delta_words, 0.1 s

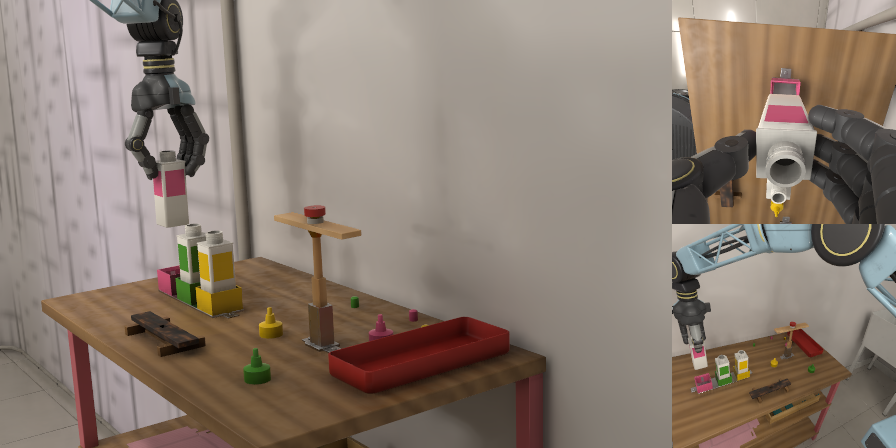R -339 263 1868, 0 100 -1, 82 0 57, 44, tips 0 -33 176, 30 31 178, 0 34 178, -30 32 178. Camera 516, -1 21 98, 100 5 0

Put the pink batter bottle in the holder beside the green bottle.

R down 49 tipaway 0 close 15t500529490i500486496m500483496r500485496
